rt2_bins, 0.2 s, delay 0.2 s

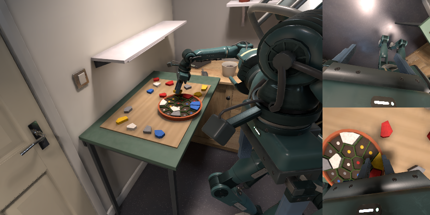R 328 -508 72, 35 -2 -94, -5 -100 0, 33. L 284 306 347, 0 0 -100, 0 -100 0, 110. Base. Camera 423 489 626, 1 -83 -55, -99 6 -10

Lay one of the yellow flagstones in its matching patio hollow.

0 128 128 128 128 128 128 192 128 128 128 128 128 128 0 128 128 128
